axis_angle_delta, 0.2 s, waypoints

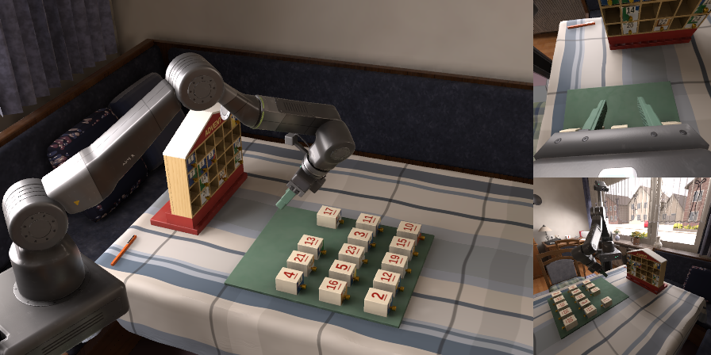R 632 -183 155, -20 55 -81, 94 35 0, 55. Base. Camera -463 -1225 1134, 60 61 -52, 69 -72 -5

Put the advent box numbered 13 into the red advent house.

position: 1.0 -7.6 -4.0; rotation: -0.58 -0.81 -0.12 0.5
base: 0.0 0.0 0.0
